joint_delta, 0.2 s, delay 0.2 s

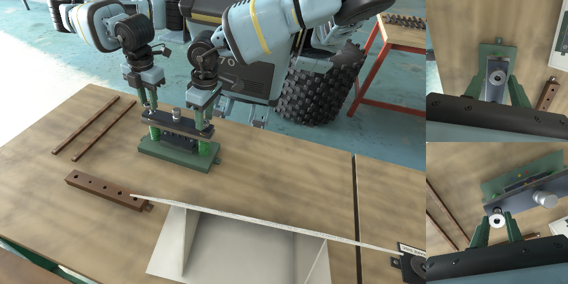R joints 124 48 -87 126 100 -94 -93, 395 -185 173, -1 1 -100, 15 99 0, 29. L joints 154 6 -119 109 122 -60 167, 392 -7 161, 0 0 -100, 99 -13 0, 44. Torso joints 408. Base. Camera 895 190 617, -67 -22 -71, -35 94 4

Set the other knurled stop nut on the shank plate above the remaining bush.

R478505504505484505379492 L500500500499500499499500 B500500500
